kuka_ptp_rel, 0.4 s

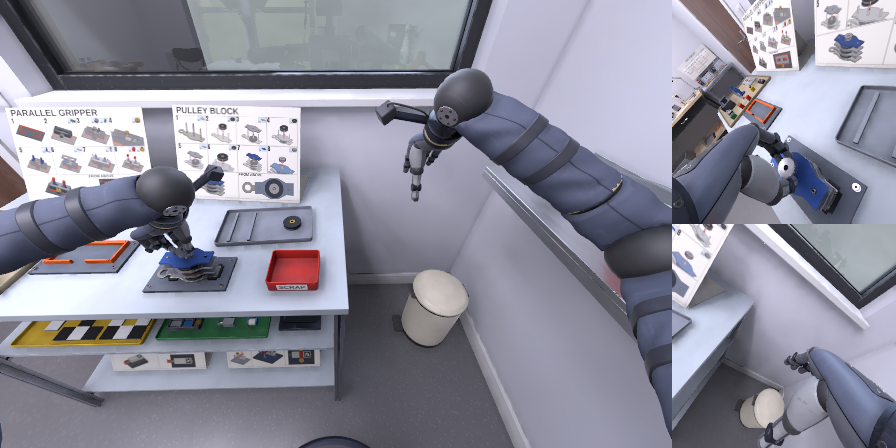R joints 88 29 -64 92 -124 95 -126, 620 -112 202, 0 0 -100, 100 0 0, 96, tips 15 -12 123, 21 106 124, 4 106 125, -13 107 122, -28 104 102. L joints 88 70 -84 122 58 -112 116, 457 388 93, 1 0 -100, -32 -95 0, 22, tips 15 -28 124, 24 -65 126, 6 -65 125, -10 -43 56, -22 -42 51. Torso joints 630. Base. Camera 135 9 489, 74 8 -66, 11 -99 0

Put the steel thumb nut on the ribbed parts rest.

R: PTP_REL {A1 -0.03, A2 -0.02, A3 -0.02, A4 -0.13, A5 -0.01, A6 -0.08, A7 -0.08}
L: PTP_REL {A1 0.10, A2 -0.18, A3 0.07, A4 -0.20, A5 0.21, A6 -0.17, A7 0.04}
L: GRIP(8.0)
